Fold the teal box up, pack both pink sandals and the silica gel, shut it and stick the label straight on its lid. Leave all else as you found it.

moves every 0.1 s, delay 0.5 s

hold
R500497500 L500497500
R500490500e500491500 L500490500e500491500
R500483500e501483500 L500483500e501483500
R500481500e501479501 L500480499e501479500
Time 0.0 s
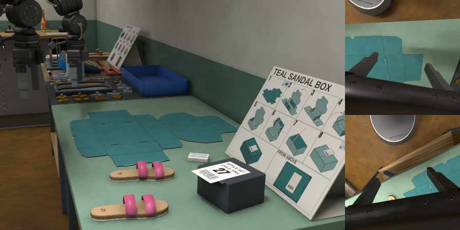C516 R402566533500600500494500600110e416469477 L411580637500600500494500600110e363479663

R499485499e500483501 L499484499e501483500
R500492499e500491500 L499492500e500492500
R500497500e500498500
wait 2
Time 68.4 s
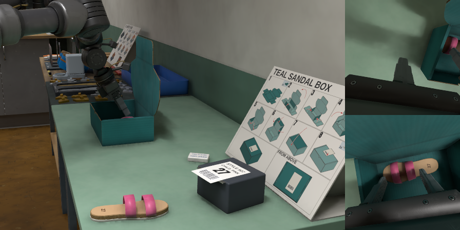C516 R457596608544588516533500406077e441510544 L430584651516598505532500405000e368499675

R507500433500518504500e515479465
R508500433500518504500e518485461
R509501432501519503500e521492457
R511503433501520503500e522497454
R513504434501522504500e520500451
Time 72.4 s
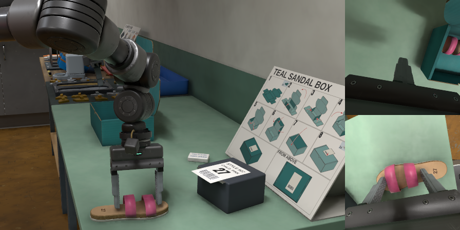C516 R482610458504598480403499478074e459509426 L430584651517598506532500405000e368499675

R500472501
R499460504500500500495
R499453508
R500455514e498468511
R500461518e500465517
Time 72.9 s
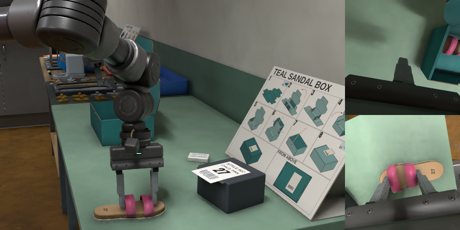C516 R482610458504598480403499478059e459509426 L430584651517598506532500405000e368499675

R500476513
hold
hold
hold
R500500500
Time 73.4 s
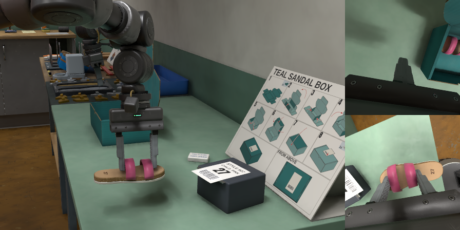C516 R482588462504598480403500477058e456498426 L430584651517598506532500405000e368499675

hold
R499499502
hold
hold
R500499500
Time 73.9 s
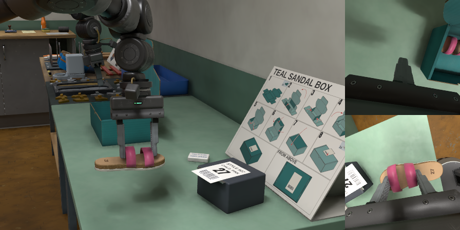C516 R482584464504598480403499478058e456492428 L430584651517598506532500405000e368499675

hold
hold
R496500520500493500500
R492500541500485500500
R489499556500480500500e518490547
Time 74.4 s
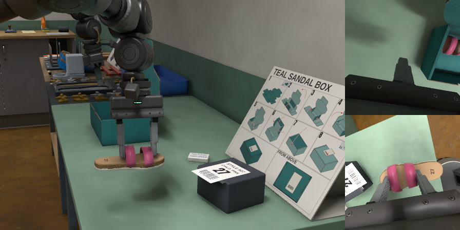C516 R481584465504598480403499478058e456492429 L430584651517598506532500405000e368499675

R488499562500479500500e517489551
R487500564500478500500e515490556
R487500562501478500500e511492556
R487500562501477500500
R488499563500477500500
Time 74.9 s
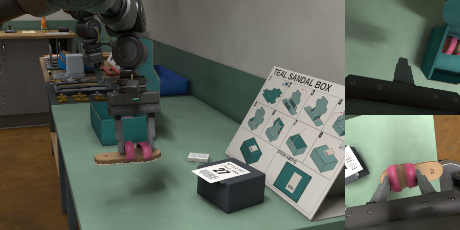C516 R479584476507598481407500464058e459491435 L430584651517598506532500405000e368499675

R488499564500477500500
R488499564501478500500
R487500563501478500500e494498554
R487500562500477500500e490498555
R488499561500478500500e488500551
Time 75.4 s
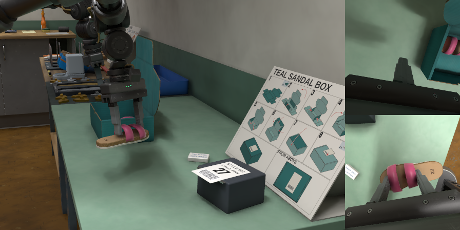C516 R472584509515598485429500429058e466486465 L430584651517598506532500405000e368499675

R487499562501478500500e486502548
R484500562501479500500e483503548
R481501561501481500500e480504548
R480500561501482500500e477504547
R481499560500482500500e475505545
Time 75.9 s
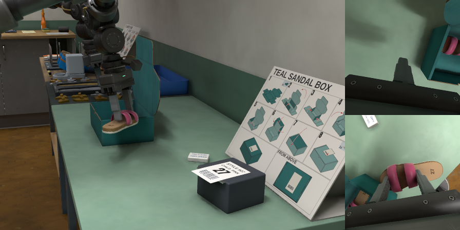C516 R465584543519598492465499406058e464485495 L430584651517598506532500405000e368499675

R480500561500482500500e471506545
R480502560501482500500
R482510555501484500500
R485521546501486500500
R491539527e490539523
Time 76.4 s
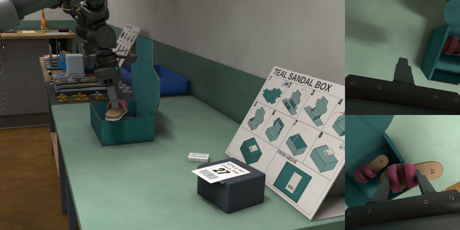C516 R455584576520598500501499400058e453487521 L430584651517598506532500405000e368499675

R498551509501497499500e503548511
R502548499e507545504
R502537497500500500519
R501519497500501500500
R499506499
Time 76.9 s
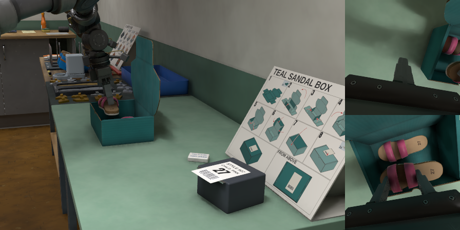C516 R445591605519598506530500405058e438495544 L430584651517598506532500405000e368499675

hold
hold
hold
hold
hold
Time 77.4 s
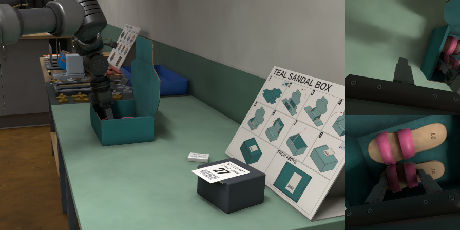C516 R445610605519598506530500405077e439513547 L430584651517598506532500405000e368499675

R500500498
hold
hold
hold
hold
R496478498
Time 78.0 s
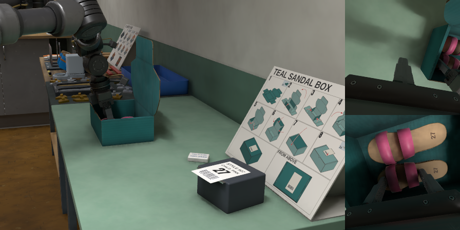C516 R445610605519598506530500405077e439514547 L430584651517598506532500405000e368499675

R492456496500500500489
R491442492
R494444484500501500500
R507462466500503500500
R520484450500504500500e530478457
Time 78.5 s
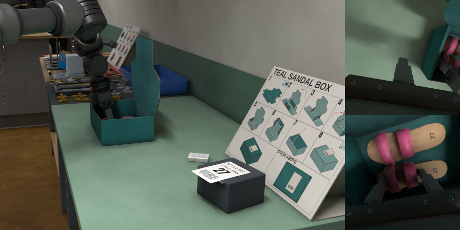C516 R445609605519598506530500405077e439514547 L430584651517598506532500405000e368499675

R529496441500505501500e529478452
R530500438499505501500e528483450
R527500439499505501500e527490448
R527500440500505500500
R531501441500505500500
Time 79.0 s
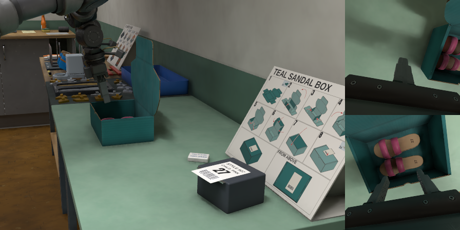C516 R445585594520598506528500404066e444495538 L430584651517598505532500405000e368499675

R534502443499505500500
R536503445499505500500
R538503448500505500500
R542503456500506500500
R549504467499506500500
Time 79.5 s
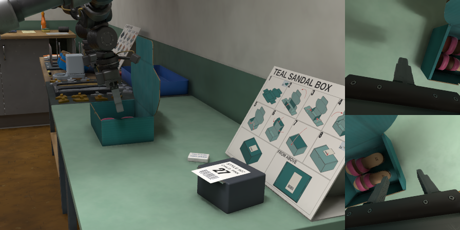C516 R461584562520598505519501402066e459488511 L430584651517598505532500405000e368499675

R556506490499507500500
R560507510500507500500
R561508520500508499500
R557510518500508499500
R540519507500509499500
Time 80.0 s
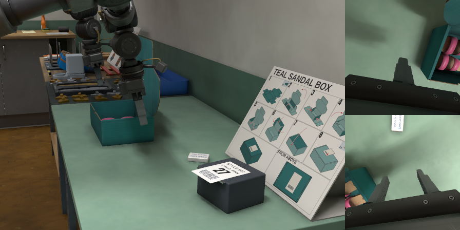C516 R482586536520598502509501400066e468490482 L430584651517598506532500405000e368499675

R521526496500510499500
R507519494
R502507498500502499500
hold
hold
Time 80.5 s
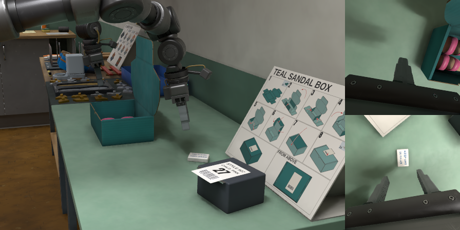C516 R513591540520598499495500400066e469499490 L430584652517598506532500405000e368499675

hold
hold
R502511500500503500500
R505523500500505500500
R507530499500505500500
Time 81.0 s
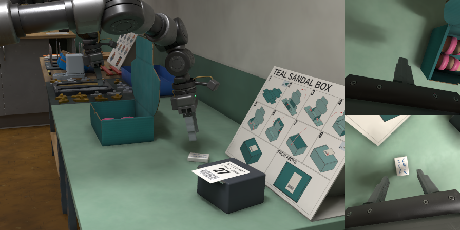C516 R516597538520598497488500401066e470506494 L430584651517598506532500405000e368499675

R507530499500504500500
R505526499
R504520498
R502511499
hold
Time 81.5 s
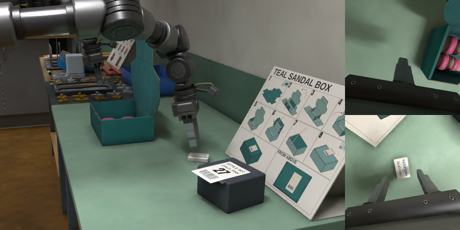C516 R517604539520598496483500401066e470510496 L430584651517598506532500405000e368499675

hold
R500499500500500500472
hold
hold
hold
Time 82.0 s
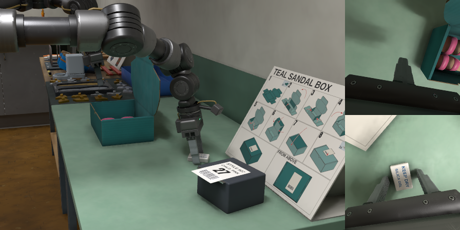C516 R520615538520598496480500402066e469520499 L430584651517598506532500405000e368499675

R500498500
R500486500e500487499
R499473500
R495461498
R491455497
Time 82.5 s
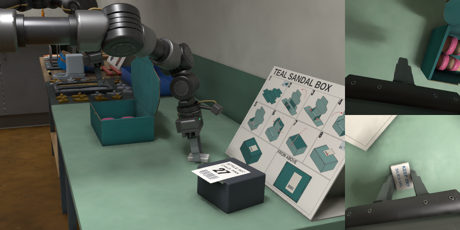C516 R520614538520598496480500402039e469520499 L430584651517598506532500405000e368499675

R490454496
R489460496
R493476497
hold
hold
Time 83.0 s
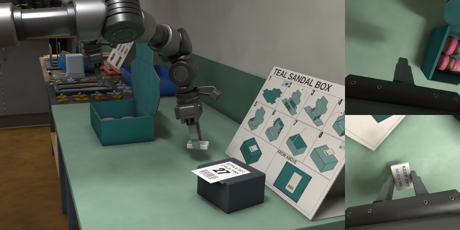C516 R518602538520598496481500402039e469511497 L430584651517598505532500405000e368499675

hold
hold
hold
R485499506500497500500 L503490493
R469500511500493500500 L507479487500500499500e507478489
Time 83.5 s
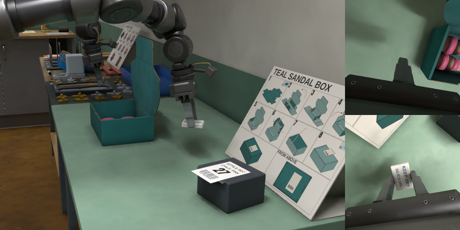C516 R515588536520598496480500402039e469500492 L430584651517598506532500405000e368499675

R453499501500492500500e500487479 L510470481501500498500e508471485
R442499486500493500500e500486470 L509467478501500498500e508474485
R436499487501493500500e499489474 L511464476501500498500e509470482
R438500498501491500500e499492490 L512464477501500498500e508467479
R449500522500489501500 L512465478500500498500e507471480
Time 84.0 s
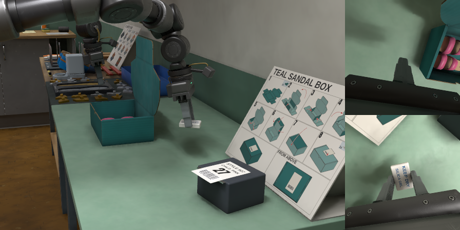C516 R511588538520598496484499401039e469500491 L431582649517598505532500405000e369498675

R460500546499488501500 L512467479500500498500
R468501559499489501500 L515468480
R473501563500489501500 L518468479500500499500e509472471
R478501563500490501500 L522469478e510472468
R479501563500491500500 L525468477
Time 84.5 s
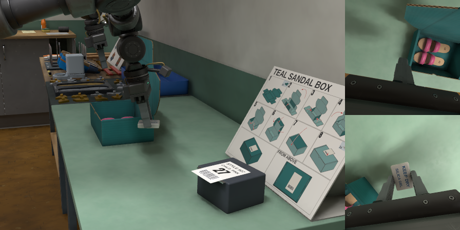C516 R481588536522598500499501400039e469494481 L437563638521598507532500405000e373482666

R480502564501491500500 L526470478
R481509560501491500500e474508550 L526473481
R487529540500494500500e482520537 L527473481
R493548518500497499500 L527474480e514486462
R501548505 L531480485e514489461
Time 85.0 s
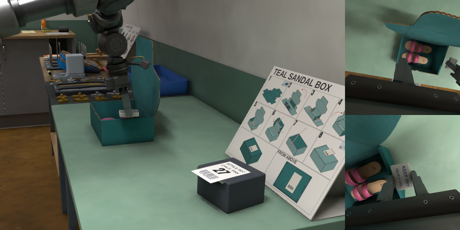C516 R465588568520598503519500402039e463494508 L447546626523597508532500405000e378468652

R506538500501500500515 L533487492e517498465
R505522499501500500500 L529496500
L522503506
L512503506
hold
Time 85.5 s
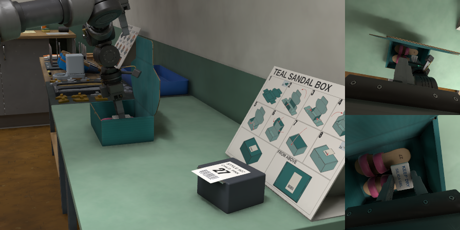C516 R457603590520598505530499405039e452504532 L462531616522597507532500405000e387461634

hold
hold
hold
hold
R494480499 L499503500
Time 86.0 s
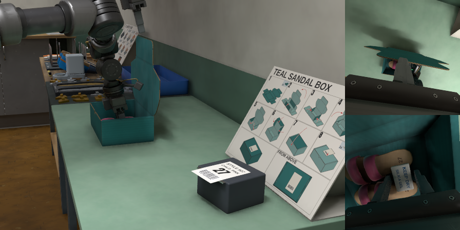C516 R459610590520598506530500405054e452512533 L473530617522597507532500405000e395463622

R488459496500500500482 L498506499
R487447490500498500500 L498507499
R490448481500495500500 L498507499
R502460465501490500500 L495508498
R513475451501485500500 L493508497
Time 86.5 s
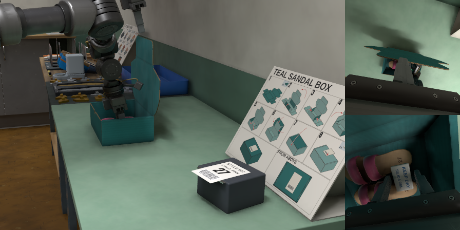C516 R459610589520598506530500404054e452512533 L473530617523597507532500405000e395463622

R518482444501482500500e523480435 L491506496
R519483444502481500500e518481431 L489507495
R520480452502478500500e513485431 L488509495
R522476462502475499500 L487510495
R522472479502472499500 L486511494
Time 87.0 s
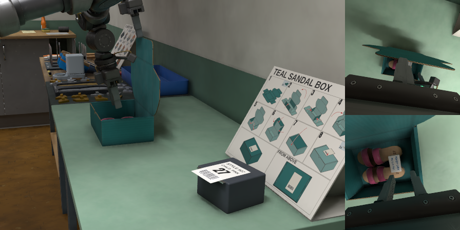C516 R456585578520598510540501408036e456494521 L471534616523597507532500405000e395464625

R523470493502470499500 L486513494
R523468500502470499500 L485516494
R523468501502470499500 L485519494
R523471503502469500500 L484524494
R524475506503470500500e494489499 L485528494
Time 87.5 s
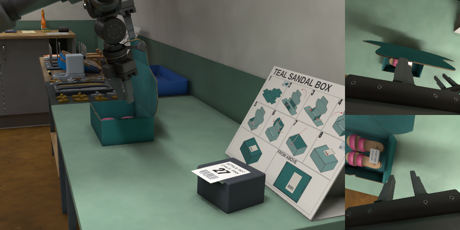C516 R466574553515597521573503432036e465485486 L464535614524597508533500405000e391462630

R525485515503469499500 L487532495
R524494524503470498500 L488530495
R523502528503472498500 L484512494
R520505526502476499500 L479493497500500500500e487489506
R511503515501486499500 L476488516e477488517
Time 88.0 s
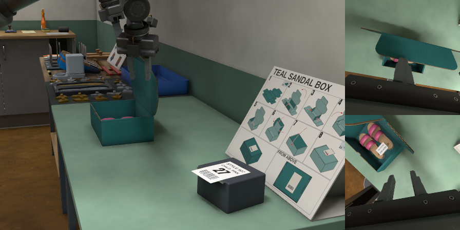C516 R478557553501595530598504482036e463479473 L455541611523597508533500405000e387462636

R503500505501495499500 L475493539500501500536e470497532
L481499553499508500500e465506541
L489501556499516500500
L498502546499524499500
L504502534499530498500
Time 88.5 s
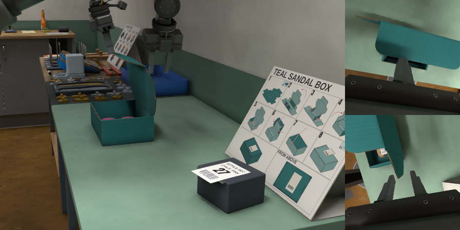C516 R490555565487594532595502531036e462479488 L447547609523597508532500405000e385464641

L507502526499532498500
L507501523499532498500
L508502522499532498500
L509503522499533498500
L513505519499533498500
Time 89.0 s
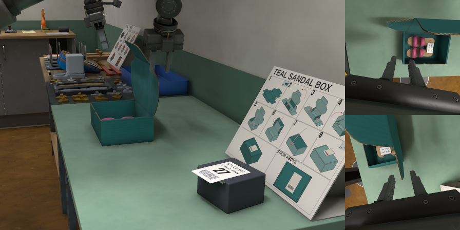C516 R490555566487594532595502533036e462480490 L440547634526597500505498400035e368467659

L518507514499533497500
L523510508499532497500e531514489
L528513504499532498500e541518481
L530516501499531498500e548519472
L529515499499528498500e547516466
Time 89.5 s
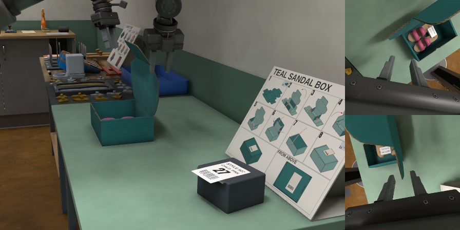C516 R490555566488594532595501532036e462480490 L444548647523596482448497415036e364473666

L519508499499518498500e530511476
hold
L499499501
hold
hold
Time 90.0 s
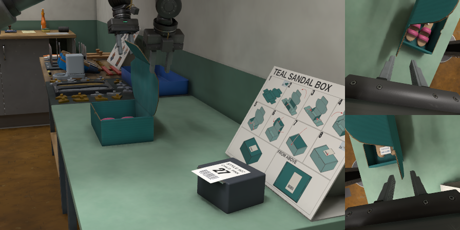C516 R490555566488594532595501532036e462480490 L458554650512594468409497458036e382480657

hold
R501502499 L501500499
L500500499
R500500500
R500500500
